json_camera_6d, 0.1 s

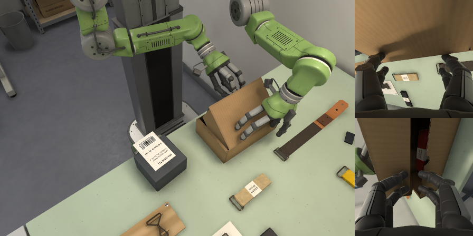R 192 -90 898, 57 82 3, -32 20 93, 20, tips 18 -19 146, 18 17 146, -18 17 146, -18 -18 146. L 251 37 814, -29 63 72, 91 -5 40, 119, tips 19 67 147, 18 -69 147, -18 -68 147, -18 68 147. Base. Camera 785, -1 -58 -81
{"right": {"position": [0.192, -0.090, 0.898], "rotation": [-0.753, 0.539, -0.377, -0.322, 0.198, 0.926], "gripper": 0.020, "thumb": [0.018, -0.019, 0.146], "index": [0.018, 0.017, 0.146], "middle": [-0.018, 0.017, 0.146], "ring": [-0.018, -0.018, 0.146]}, "left": {"position": [0.251, 0.037, 0.814], "rotation": [-0.287, -0.775, 0.563, 0.914, -0.045, 0.403], "gripper": 0.119, "thumb": [0.019, 0.067, 0.147], "index": [0.018, -0.069, 0.147], "middle": [-0.018, -0.068, 0.147], "ring": [-0.018, 0.068, 0.147]}, "base": [0.000, 0.000, 0.000]}

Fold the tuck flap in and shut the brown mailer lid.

{"right": {"position": [0.189, -0.086, 0.912], "rotation": [-0.753, 0.542, -0.373, -0.366, 0.127, 0.922], "gripper": 0.025, "thumb": [0.018, -0.022, 0.148], "index": [0.018, 0.020, 0.147], "middle": [-0.018, 0.020, 0.147], "ring": [-0.018, -0.020, 0.147]}, "left": {"position": [0.248, 0.031, 0.821], "rotation": [-0.187, -0.798, 0.573, 0.937, 0.030, 0.348], "gripper": 0.120, "thumb": [0.019, 0.067, 0.146], "index": [0.018, -0.068, 0.147], "middle": [-0.018, -0.068, 0.147], "ring": [-0.018, 0.068, 0.147]}, "base": [0.000, 0.000, 0.000]}
